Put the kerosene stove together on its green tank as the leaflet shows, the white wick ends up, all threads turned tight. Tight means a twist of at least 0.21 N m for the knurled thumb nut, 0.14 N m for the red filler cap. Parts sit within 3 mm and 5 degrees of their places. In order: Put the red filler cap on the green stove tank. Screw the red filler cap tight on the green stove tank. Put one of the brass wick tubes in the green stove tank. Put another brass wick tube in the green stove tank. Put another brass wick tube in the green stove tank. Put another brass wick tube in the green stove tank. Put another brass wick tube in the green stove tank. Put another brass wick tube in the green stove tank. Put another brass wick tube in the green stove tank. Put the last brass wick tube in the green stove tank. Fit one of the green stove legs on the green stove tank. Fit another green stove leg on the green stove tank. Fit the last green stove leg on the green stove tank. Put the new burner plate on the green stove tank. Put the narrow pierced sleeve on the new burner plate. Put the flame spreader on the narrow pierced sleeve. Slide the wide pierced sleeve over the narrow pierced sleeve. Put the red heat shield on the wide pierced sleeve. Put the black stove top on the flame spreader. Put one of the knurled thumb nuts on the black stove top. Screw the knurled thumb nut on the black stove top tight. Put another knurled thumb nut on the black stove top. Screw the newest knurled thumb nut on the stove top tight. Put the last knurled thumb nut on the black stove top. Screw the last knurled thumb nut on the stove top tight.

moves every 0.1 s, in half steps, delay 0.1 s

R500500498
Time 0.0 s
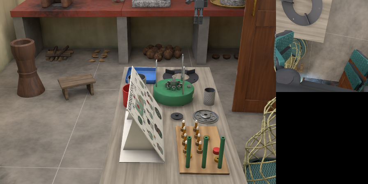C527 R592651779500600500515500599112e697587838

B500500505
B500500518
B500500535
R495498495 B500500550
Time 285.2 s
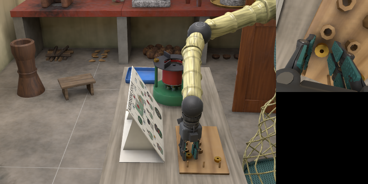C527 R552725542500600501598500518038e573631655

hold
hold
hold
R502484500
R500468502
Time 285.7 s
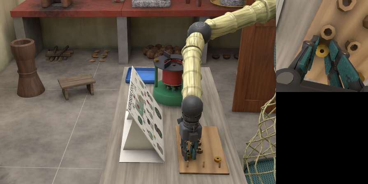C527 R552725542500600501598500518024e573631655

R499454508500494500500
R501450520500486500500
R502444546500472500500
R502440570500458498500
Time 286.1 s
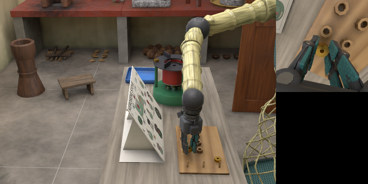C527 R552716544499600500597501524024e571625659

R504440584500450498500
R505442590502448498500
R505444590504446497500
R505446590502444498500e483466595
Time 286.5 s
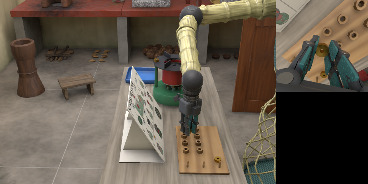C527 R552703562498600499583502556024e564615678

R505448592502444498500e487472597
R503448594502444498500
R503446592502444498500
R505452592504444497500
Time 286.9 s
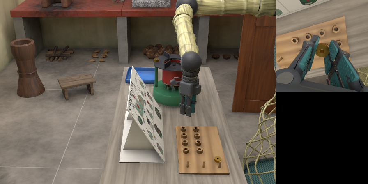C527 R553691582499600499553501585024e562607699

R503450594502442498500
R503450594502442498500
R505450594502442498500e515474593
R505450594502442498500e519478592
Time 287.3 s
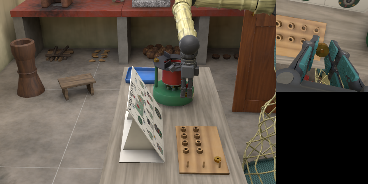C527 R554681602499600499512501599024e563599720

R505452594502444500500e523478594
R503450594502444500500e528476595
R503454594502442498500e532482595
R503454594502442498500e536484594
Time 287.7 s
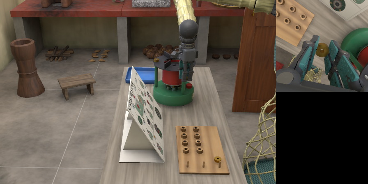C527 R555670623499600500469500595024e568594742

R504456596502442498500e539486591
R504458596502442500500e543488591
R504464588502446500500e542496581
R505474578502452498500
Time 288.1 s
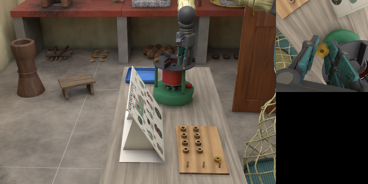C527 R556660644499600500431500573024e577591763

R502488558502464498500
R501500538502474500500
R501508518
R499510504500496500500
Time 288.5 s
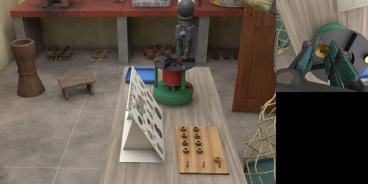C527 R556657658499600500414500550024e584592774

hold
hold
hold
R506514499
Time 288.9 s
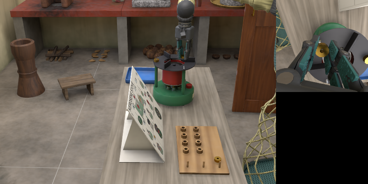C527 R556659658500600500413500549024e584592775

R510530501
R508540501
R506538501
R504528499
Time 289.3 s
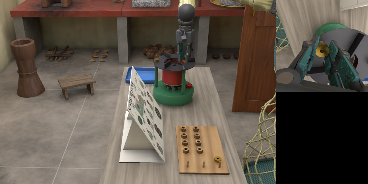C527 R558664659500600500413500549024e584594775

R502516500
hold
R500502500
hold
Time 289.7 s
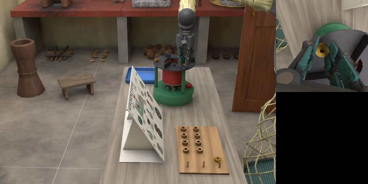C527 R558668659500600500413500549024e584596775

hold
hold
R502502498
R502508498
R500510500
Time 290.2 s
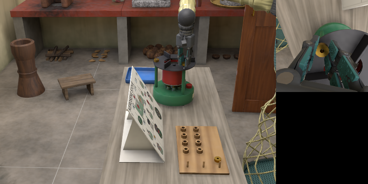C527 R558669659500600500413500549024e583596775

R500510500
R500510500
R502508498
R502504498
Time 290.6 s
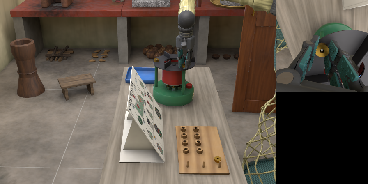C527 R558671659500600500413500549024e583597775

hold
hold
R500504500500542500500e500508500
R500504500500584500500
R500504498500600500500
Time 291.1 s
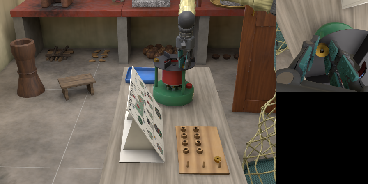C527 R558672659499600500420500559024e583598775

R500504498500602500500e497504496
R500504498500600500500
R500504498500600500500
R500504498500602500500e500502500
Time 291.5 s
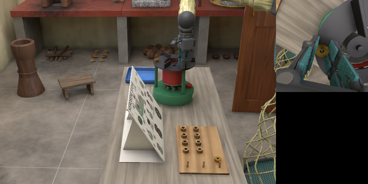C527 R558672659500600500482500598024e583598775

R500504498500600500500
R500504498500600500500
R500504498500600500500e500500500
R500504498500600500500
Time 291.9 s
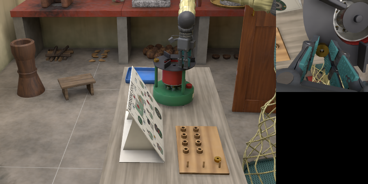C527 R558672659500600500555500584024e583597775

R500504498500600500500e497504496
R500504498500602500500
R498504498500600500500
R498504498500600500500e500500498
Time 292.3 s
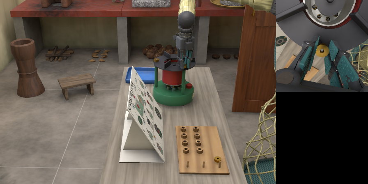C527 R558672659500600500597500523024e583597775

R498504498500600500500
R498504498500602500500e500502500
R498504498500602500500
R498504498500600500500e500500500
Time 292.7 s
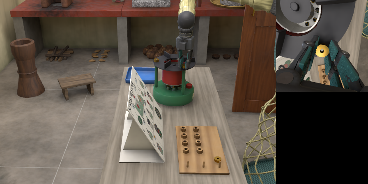C527 R558672659500600500587500450024e583596775

R498504498502600500500
R498504498500600500500e500502500
R498504500500600502500
R498504500502600502500e497500496
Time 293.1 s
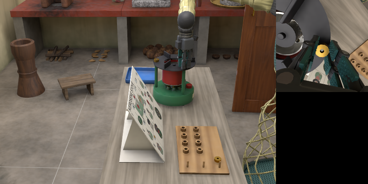C527 R558672659500600500528500404024e583596775

R498504500500602500500
R498504500500602502500
R498504500502600502500e500498500
R498504500500574500500
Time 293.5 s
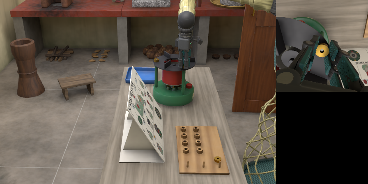C527 R558672659500600500454500411024e583595775

R498504500500534500500
hold
hold
R500500500
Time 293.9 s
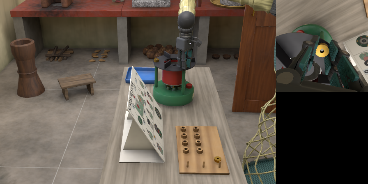C527 R558672659500600500428500431024e583595775

hold
hold
hold
R500500500500500500512
hold
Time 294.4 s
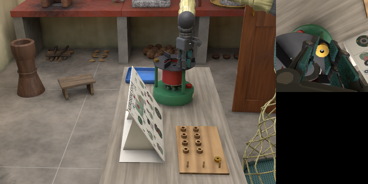C527 R558672659500600500428500431024e583595775

hold
hold
R500500498500496500500
R500500498502460500500
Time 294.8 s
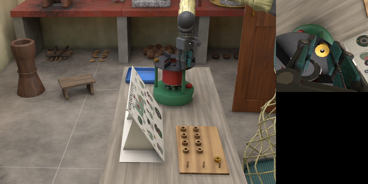C527 R558672659500600500428500431036e583595775

R500502500502420500500
R500502498500402500500e500504502
R500500498500398500500
R502500500500398500500e501508504
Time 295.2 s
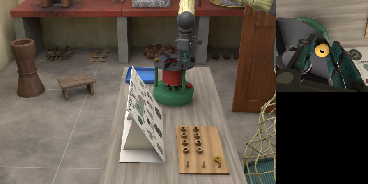C527 R558672659500600500469500405036e583595774

R502500498500398500500
R500500498500400500500
R500498500500398500500e500506500
R502500500500398500500
